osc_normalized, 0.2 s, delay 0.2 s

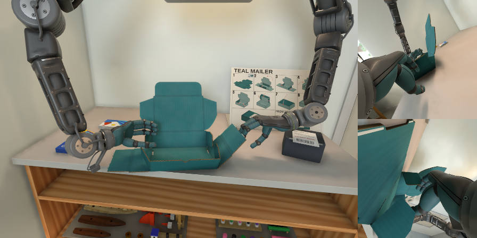R 138 -152 76, -19 97 -15, -98 -18 11, 57, tips 15 10 124, 20 82 126, 4 83 125, -13 84 122. L 66 172 60, 10 -56 -82, -15 81 -57, 46, tips 15 -16 125, 21 -76 125, 4 -77 125, -12 -77 122. Base. Camera 738 14 387, -92 -12 -36, -14 99 2

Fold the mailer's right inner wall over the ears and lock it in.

[0.000, 0.026, 0.052, 0.011, -0.028, 0.022, -0.20, 0.000, 0.000, 0.000, 0.000, 0.000, 0.000, 0.000, 0.000, 0.000, 0.000, 0.000, 0.000, 0.000, 0.000, 0.000, 0.000, 0.000, 0.000, 0.04, 0.000, 0.000, 0.000, 0.000, 0.000, 0.000, 0.000, 0.000, 0.000, 0.000, 0.000, 0.000, 0.000, 0.000, 0.000]
